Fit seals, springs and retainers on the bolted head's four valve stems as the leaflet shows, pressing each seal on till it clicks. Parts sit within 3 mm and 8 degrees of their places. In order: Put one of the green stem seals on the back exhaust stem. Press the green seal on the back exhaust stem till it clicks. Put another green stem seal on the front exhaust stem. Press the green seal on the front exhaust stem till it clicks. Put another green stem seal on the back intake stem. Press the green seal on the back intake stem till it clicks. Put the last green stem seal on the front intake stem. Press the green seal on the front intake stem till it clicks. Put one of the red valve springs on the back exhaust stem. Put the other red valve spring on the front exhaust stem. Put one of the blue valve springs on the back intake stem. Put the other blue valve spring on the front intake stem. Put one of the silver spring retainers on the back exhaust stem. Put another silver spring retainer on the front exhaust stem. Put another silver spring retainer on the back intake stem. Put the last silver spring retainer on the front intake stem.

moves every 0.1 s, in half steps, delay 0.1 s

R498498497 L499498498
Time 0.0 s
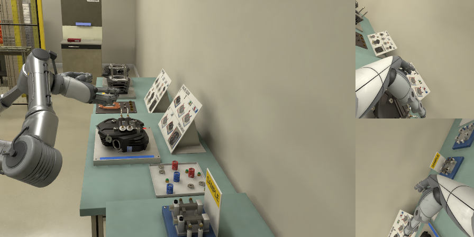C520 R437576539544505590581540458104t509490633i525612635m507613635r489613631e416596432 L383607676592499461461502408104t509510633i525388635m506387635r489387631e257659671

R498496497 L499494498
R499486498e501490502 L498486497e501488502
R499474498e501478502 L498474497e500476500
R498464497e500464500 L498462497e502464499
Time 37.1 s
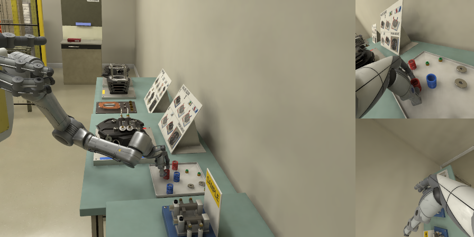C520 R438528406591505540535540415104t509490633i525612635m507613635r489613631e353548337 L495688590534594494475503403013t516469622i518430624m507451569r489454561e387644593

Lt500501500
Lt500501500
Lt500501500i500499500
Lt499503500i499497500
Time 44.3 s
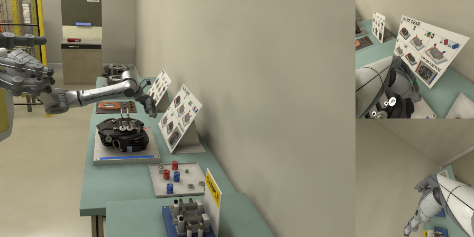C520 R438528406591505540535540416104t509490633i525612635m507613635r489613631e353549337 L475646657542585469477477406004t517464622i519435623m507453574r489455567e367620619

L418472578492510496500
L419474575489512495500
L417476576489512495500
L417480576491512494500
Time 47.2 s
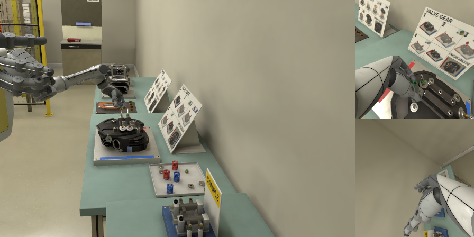C520 R438528406591505540535540415104t509490633i525612635m507613635r489613631e353549337 L430650693540573445454464419003t517463622i519435623m507453574r489455566e351607625

L498504497t499498499
Lt499498499
Lt499498499i501503499
Lt499498499
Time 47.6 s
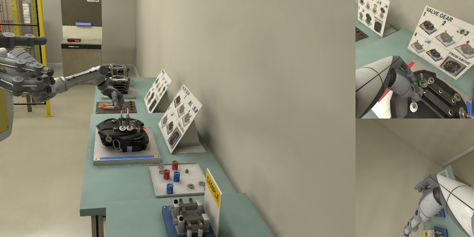C520 R438528406591505540535540415104t509490633i525612635m507613635r489613631e353549337 L430651692540573445454464419003t517463622i519436624m507453574r489455566e350608624

Lt499498499
L498498497t499497499i500503499r500500501
L500506493t499492498i501508497r499500500
L499516488t500487496i502513494m500499498r500500498
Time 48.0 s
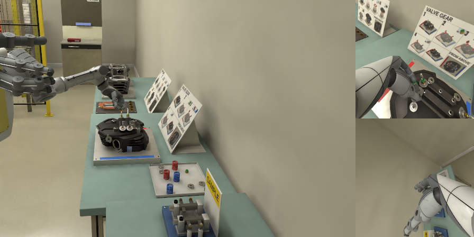C520 R438528406591505540535540415104t509490633i525612635m507613635r489613631e353549337 L430651692540573445454464419002t518462621i519436623m507453574r489455566e350608624

L500522486t500485495i502514493m500500497
L500522486t500484494i502515492m500500497r500499497
L501518487t500485494i503515492m500500497r500499497
L500514490t500485494m500500497
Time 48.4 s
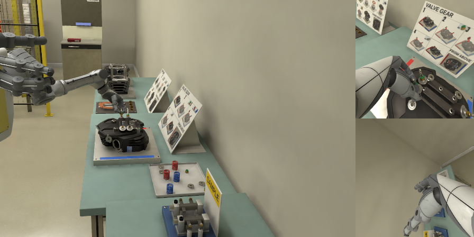C520 R438528406591505540535540415104t509490633i525612635m507613635r489613631e353549337 L430656689540573445454464419001t518462622i519437624m507453571r489455563e350611623

L499508491t500485494m500499498r500499498
L498504494t500488495i502512494
Lt500496499i501504499m500500501r500500501
Lt500501500i500499500
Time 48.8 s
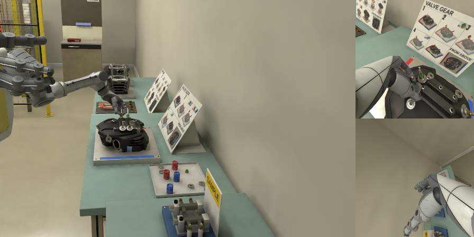C520 R438528406591505540535540415104t509490633i525612635m507613635r489613631e353549337 L430658689540573445454464419002t518462622i519437624m507452569r489454561e349612622

hold
Lt500502500i500499500
Li500499500
Lt499504500i499497500
Li499497500
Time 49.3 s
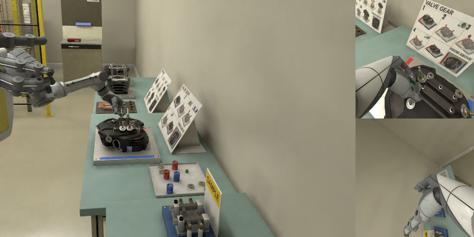C520 R438528406591505540535540415104t509490633i525612635m507613635r489613631e353549337 L431658688540573445454464419004t517464622i519435624m507452570r489454562e349613622

Lt500502500
Lm500501505r500502504
Lm500500507r500502506
L497494502m500500507r500502507
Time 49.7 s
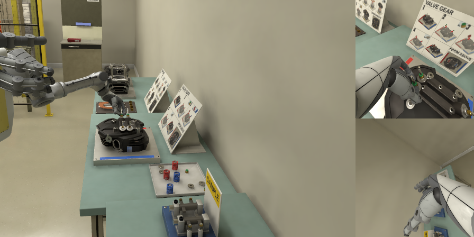C520 R438528406591505540535540415104t509490633i525612635m507613635r489613631e353549337 L431658688540573445454464419008t517467622i518432624m507453571r489455563e349613622

L498490504t500499500i500502500m500500506r500501506
L496486505t501496500i501505500
L496488505
L497490502t500499500i500502499
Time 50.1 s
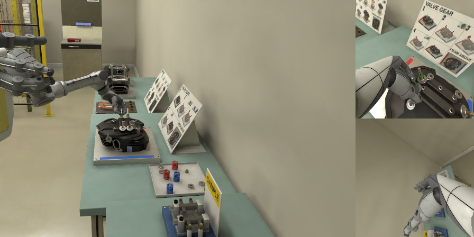C520 R438528406591505540535540415104t509490633i525612635m507613635r489613631e353549337 L431657689540573445454464419006t517465622i518434624m507453579r489457571e350612622

Lt501494498i501506497m500500499r500499498
L497498500t500500501i500501500m499500500r500499500
L498502497t500495499i501505499m500500499r500500499
L498506494t500492497i501509496m500500497r500500497
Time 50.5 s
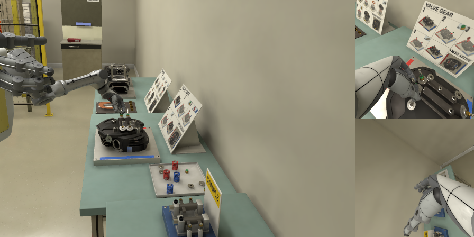C520 R438528406591505540535540415104t509490633i525612635m507613635r489613631e353549337 L430656689540573445454464419000t518461621i519438623m507453579r489456570e350611622

L499510491t500501501i500499501m500500501r500500501
L499514491i499498501
L499518488t499504503
L501522487t499505503
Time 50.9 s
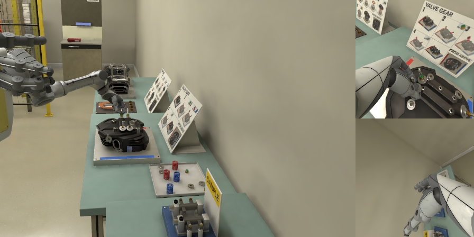C520 R438528406591505540535540415104t509490633i525612635m507613635r489613631e353549337 L430657689540573445454464419000t518458620i519438624m507454579r489456571e349612622

L501526487i500501500
Lt499502502i501505498m500500499r500500498
Lt499501503i501506498m500500497r500500497
L500524490t499501503r500500497
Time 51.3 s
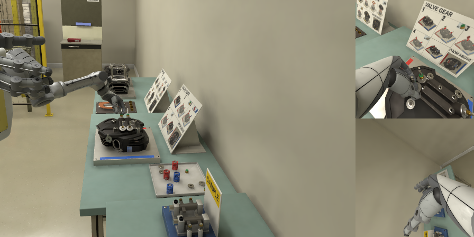C520 R437528405591504540535540416104t509490633i525612635m507613635r489613631e353549337 L430657688541573446454465418000t519457618i519437623m507453580r489456571e349613622

Lt499501503m500500497r500500497
L500522490t499501502i500504499r500500499
L500516493t500500501i500501500m500500501r500500501
L499508498t500500501i500499500
L498500501t500501500
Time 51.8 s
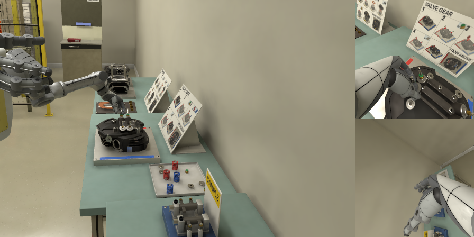C520 R437528405591505540535540416104t509490633i525612635m507613635r489613631e353549337 L431657688540573445454465419000t519458617i519437623m507453577r489456568e350613622

L496492505i500498500
L496484508t500501500
L495476511t500502500i500498500
L495476511
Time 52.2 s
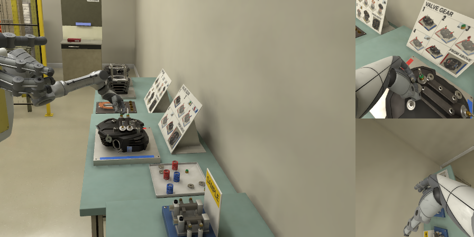C520 R438528406591505540535540415104t509490633i525612635m507613635r489613631e353549337 L431656689540573445454464419000t518460618i519435623m507453578r489456569e350611622

L496480508t500502500
L495488503t499502501i499497500m500500501r500500501
Lt499504503
L497498500t499504503m500500502r500500502
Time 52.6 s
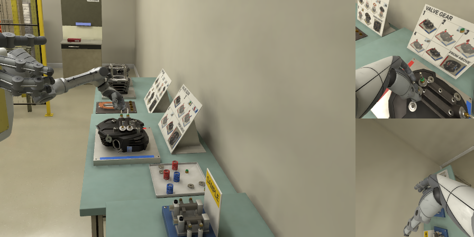C520 R438528406591505540535540415104t509490633i525612635m507613635r489613631e353549337 L430653691540573445454464419003t518462618i519433623m507453578r489456569e350609624

Lt499504503
hold
hold
L496486505t500502500i500499500
L496470512t500501500
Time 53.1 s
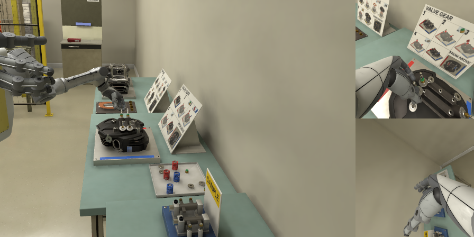C520 R438528406591505540535540415104t509490633i525612635m507613635r489613631e353549337 L430653691540573445454464419009t517467622i518431623m507453580r489456571e350609624

L504454512502500499500
L515448504503502500500
L538456478506506498500i500501500
L561470452509510499500
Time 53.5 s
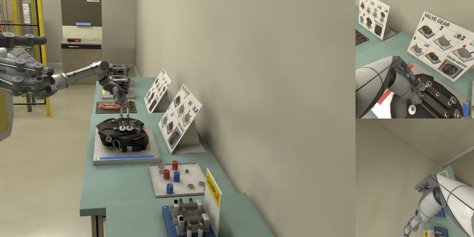C520 R438528406591505540535540415104t509490633i525612635m507613635r489613631e353549337 L432644693539574445453465419010t517468622i518430623m507453580r489456571e351605626

L576486431510514497500
L580496423513516498500
L578504420513516498500
L580508419513516498500
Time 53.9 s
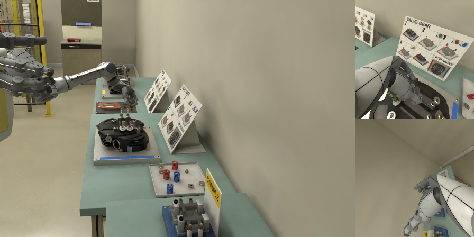C520 R438528406591505540535540415104t509490633i525612635m507613635r489613631e353549337 L448642679535578448445472421010t517468622i518431623m507453580r489456571e352608625

L577514418512516496500
L574516418512516496500
L574520418512514496500e527524490
L576520417513516498500e535522490
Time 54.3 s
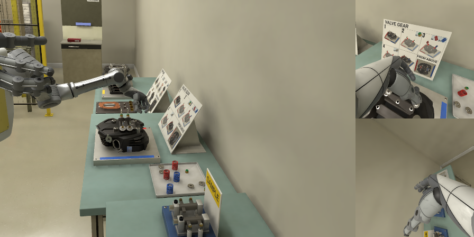C520 R438528406591505540535540415104t509490633i525612635m507613635r489613631e353549337 L464645663530582452436480426010t517468622i518431623m507453580r489456571e357614622

L574524418513516498500
L572524419513516498500
L571528420513516498500
L572530419512516496500
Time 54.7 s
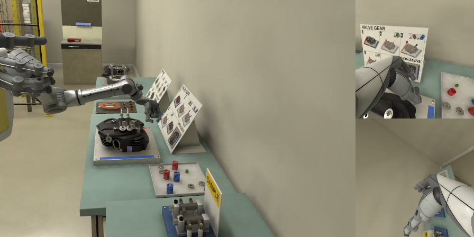C520 R438528406591505540535540415104t509490633i525612635m507613635r489613631e353549337 L480651646526587457428488432010t517468622i518431623m507453580r489456571e365619620

L572534419512514496500
L568534420513514498500
L568538420513516498500
L568542422513516498500
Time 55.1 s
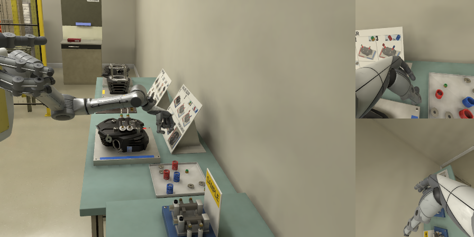C520 R438528406591505540535540415104t509490633i525612635m507613635r489613631e353549337 L495659630523590463421495439010t517468622i518431623m507453580r489456571e376625615

L566546424512516496500
L563550426512514496500
L557556432512512496500
L549562441510510497500
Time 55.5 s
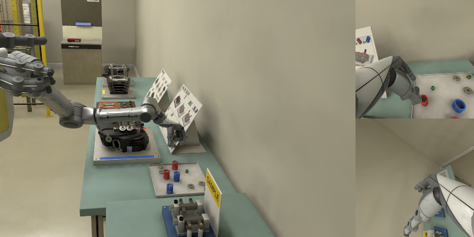C520 R438528406591505540535540415104t509490633i525612635m507613635r489613631e353548337 L509669615520593469415501448010t517468622i518431623m507453580r489456571e387631608

L533558460
L515548477502502499500
L503532490
L499520498
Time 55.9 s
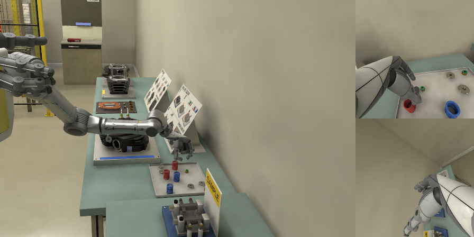C520 R438528406591505540535540415104t509490633i525612635m507613635r489613631e353548337 L515681607519594471412503452010t517468622i518431623m507453580r489456571e395636601

L496508501
hold
L497498500
hold
hold
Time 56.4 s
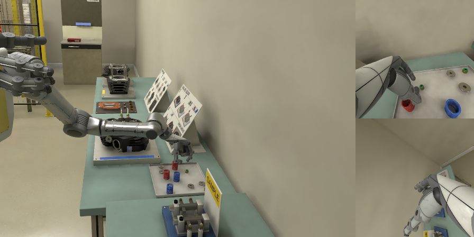C520 R438528406591505540535540415104t509490633i525612635m507613635r489613631e353548337 L515683607519594471413503452010t517468622i518431623m507453580r489456571e395637599

hold
L505508494
L512520489
L514530485
L514534488
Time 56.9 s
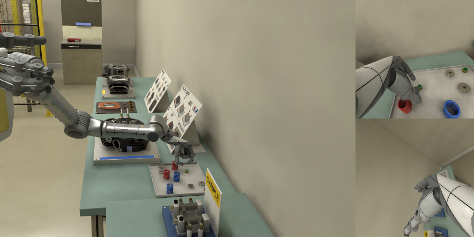C520 R438528406591505540535540415104t509490633i525612635m507613635r489613631e353548337 L517686606519594471413503452010t517468622i518431623m507453580r489456571e396638598

L509534491
L501528494502500499500
L496518498
L497508500
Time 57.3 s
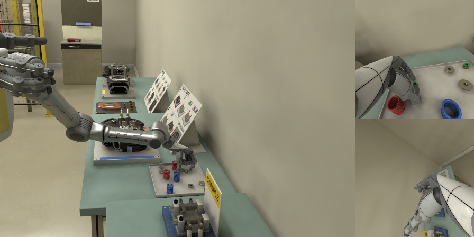C520 R438528406591505540535540415104t509490633i525612635m507613635r489613631e353548337 L519693605519594471413503452010t517468622i518431623m507453580r489456571e399640594

hold
hold
Lt500499500i500501500
Lt500496500i500504500
hold
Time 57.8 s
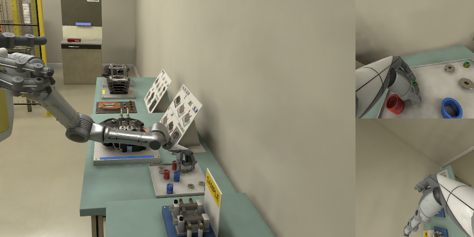C520 R438528406591505540535540415104t509490633i525612635m507613635r489613631e353548337 L519694605520594472413504452009t517467622i518431623m507453580r489456571e399640594

Lt501496500i501504500
Lt501496500i501504500
Lt501496500i501504500
Lt500499500i500501500
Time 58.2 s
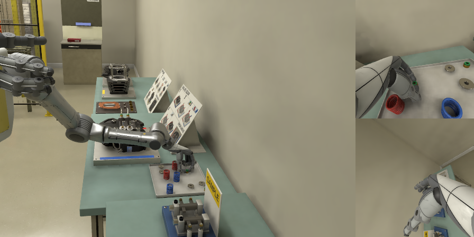C520 R438528406591505540535540415104t509490633i525612635m507613635r489613631e353548337 L519694605520594472413504452003t517463622i519435624m507453580r489456571e399640594

Lt500499499i500502498m500500498r500500498
Lm500500497r500500497
Lt500497499i500504499m500500497r500500497
Li500503500m500500497r500500497
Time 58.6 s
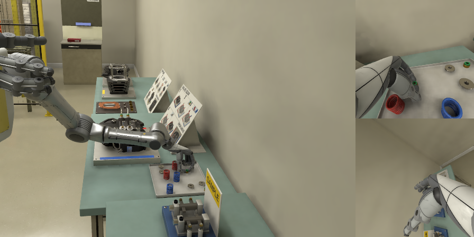C520 R438528406591505540535540415104t509490633i525612635m507613635r489613631e353548337 L519694605520594472413504452003t517463622i519436623m507453578r489456569e399640594

hold
Lm500499498
L497496500
L497482500
L496464501
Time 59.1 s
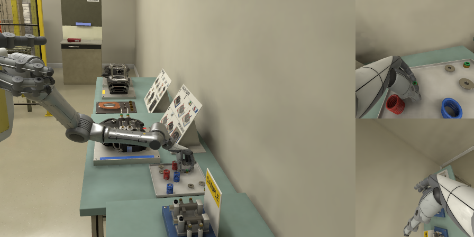C520 R438528406591505540535540415104t509490633i525612635m507613635r489613631e353548337 L519694605520594472413504452003t517463622i519436624m507453575r489456567e399640594

L483440507503498500500
L465426513507494500500
L443416521512488499500
L428414527514484500500
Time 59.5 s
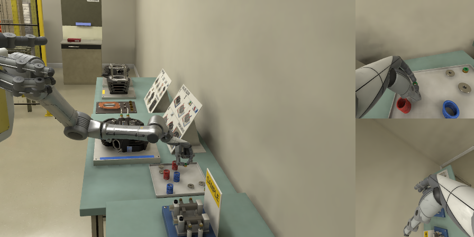C520 R438528406591505540535540415104t509490633i525612635m507613635r489613631e353548337 L516683606520595474414505450002t518463622i519436624m507452575r489456567e395639597

L419418531519480499500
L414424531519480499500e432496519
L411428534519480499500
L409432538519480499500
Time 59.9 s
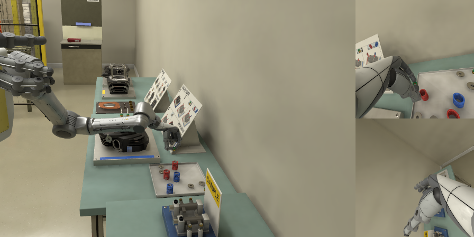C520 R438528406591505540535540415104t509490633i525612635m507613635r489613631e353548337 L500667613524596489421513440002t518463622i519436624m507452575r489456567e381639601

L407438539519480499500
L407440542520480500500
L405444543520478500500e437488511
L404448544520478500500
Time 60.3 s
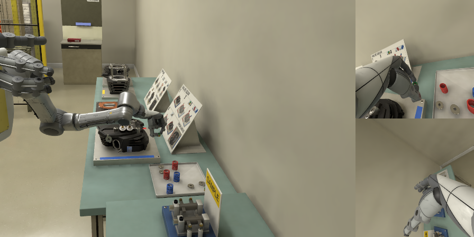C520 R438528406591505540535540415104t509490633i525612635m507613635r489613631e353548337 L482654622526596506431523432002t518463622i519436624m507452575r489456567e366638603

L402454548519480499500
L402460552519480499500
L403472557520480500500e427488493
L410488557517482500500e429488489
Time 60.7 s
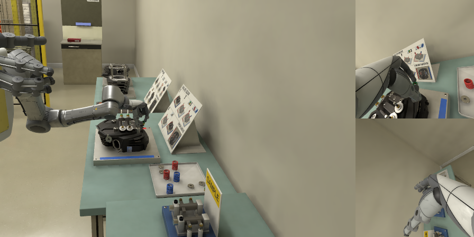C520 R438528406591505540535540415104t509490633i525612635m507613635r489613631e353549337 L463644632525594522441533426002t518463622i519436624m507452575r489456567e352636603

L432508549512488499500e442492485
L456522539506494501500
L479524525503496500500
L493518515
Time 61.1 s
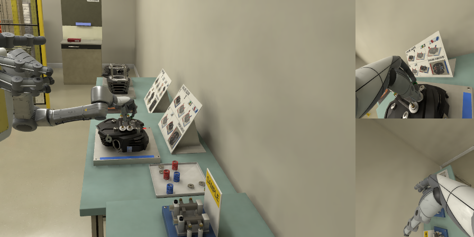C520 R437528406591505540535540415104t509490633i525612635m507613635r489613631e353549337 L449644642523592532448539424002t518463622i519436624m507452575r489456567e339634601

hold
L497502502
hold
hold
